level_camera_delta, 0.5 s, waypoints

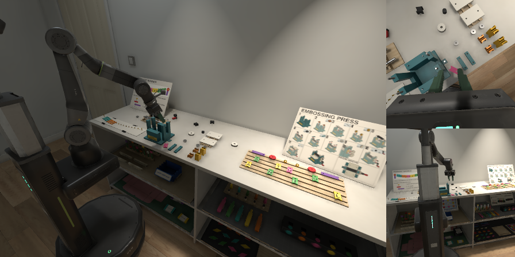R -181 465 941, 36 91 21, 50 0 -87, 31. Base. Camera 654, 1 49 87, 100 -1 0

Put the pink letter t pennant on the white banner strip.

R518536475518439483500
